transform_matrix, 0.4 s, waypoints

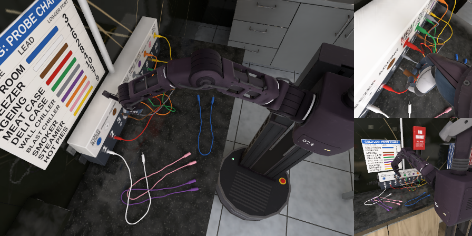R 283 -678 156, 46 -18 -87, -89 -14 -44, 2, tips 16 28 90, 15 47 91, 6 38 52, -9 36 47, -19 36 43. Base. Camera 574 -284 903, -43 -25 -87, -45 89 -3
matrix: 0.045 -0.887 0.461 0.283 -0.972 -0.144 -0.183 -0.678 0.229 -0.440 -0.869 0.156; gripper: 0.002; thumb: 0.016 0.028 0.090; index: 0.015 0.047 0.091; middle: 0.006 0.038 0.052; ring: -0.009 0.036 0.047; little: -0.019 0.036 0.043
base: 0.000 0.000 0.000

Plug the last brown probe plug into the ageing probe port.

matrix: 0.074 -0.882 0.466 0.284 -0.966 -0.180 -0.187 -0.682 0.249 -0.436 -0.865 0.155; gripper: 0.000; thumb: 0.016 0.035 0.087; index: 0.017 0.041 0.088; middle: 0.006 0.037 0.053; little: -0.018 0.035 0.043
